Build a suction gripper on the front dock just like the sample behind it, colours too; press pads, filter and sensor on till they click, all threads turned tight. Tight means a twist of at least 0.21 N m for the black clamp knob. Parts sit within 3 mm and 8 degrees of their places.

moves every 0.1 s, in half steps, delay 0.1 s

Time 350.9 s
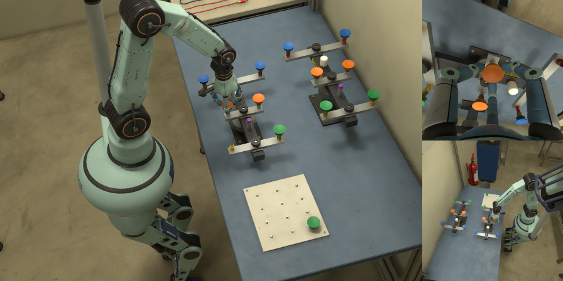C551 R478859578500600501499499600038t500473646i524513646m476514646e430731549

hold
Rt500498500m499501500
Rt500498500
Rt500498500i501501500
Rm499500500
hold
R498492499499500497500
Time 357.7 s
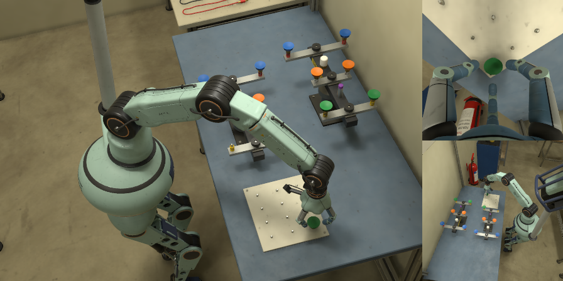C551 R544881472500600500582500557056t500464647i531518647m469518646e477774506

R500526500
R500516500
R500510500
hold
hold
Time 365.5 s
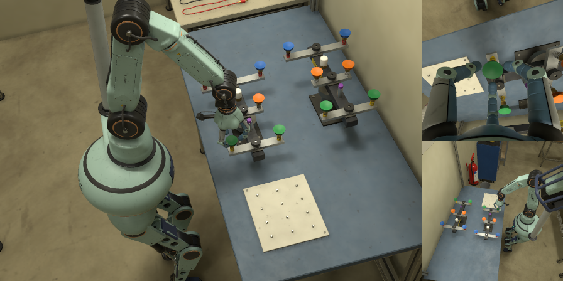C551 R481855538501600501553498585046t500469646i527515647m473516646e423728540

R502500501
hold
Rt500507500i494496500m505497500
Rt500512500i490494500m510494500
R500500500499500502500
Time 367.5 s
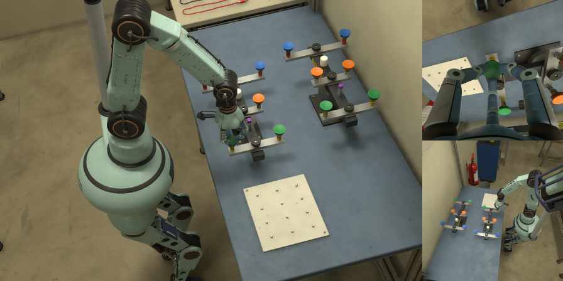C551 R481856538500600501553499585025t500480647i518511647m482510647e424728540

Rt500502499i504502502
Rt500502498i507504502m492504502
R498492499t500490498i519511501m480511501
R498472499t500486499i524514500m475514500
R500448500i512507499m486508499
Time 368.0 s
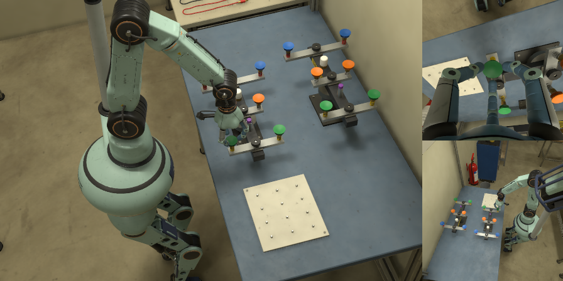C551 R481854538500600501553499585048t500470647i529517648m471517648e423728540

R500432500i501500499m499501499
R500422500m505497499
R501412498i496497500
R501418498
R500432500
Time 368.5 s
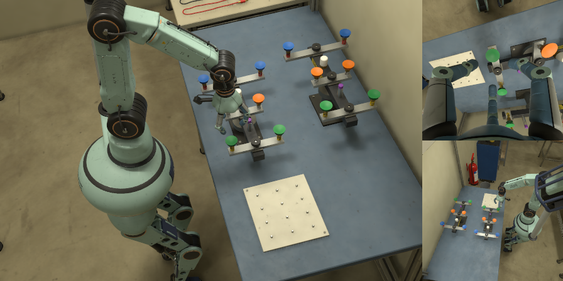C551 R481834538501600501553499585061t500462647i534520647m466520647e409726540

R502454501
R502474501
R500488500
hold
hold
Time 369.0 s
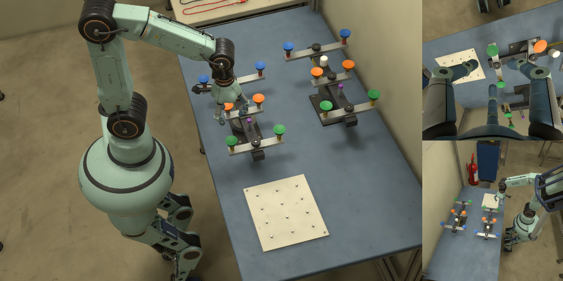C551 R481825538500600501553499585060t500462647i533519647m467519647e403726541

hold
hold
hold
hold
hold
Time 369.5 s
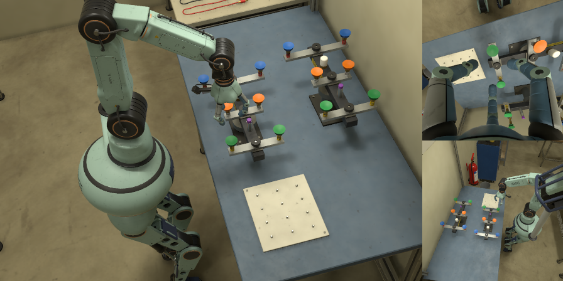C551 R481825538500600501553499585060t500462647i533519647m467519647e403726541

hold
hold
hold
hold
hold
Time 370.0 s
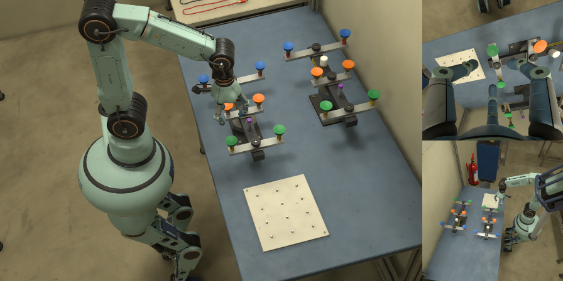C551 R481825538500600501553499585060t500462647i533519647m467519647e403726541

done
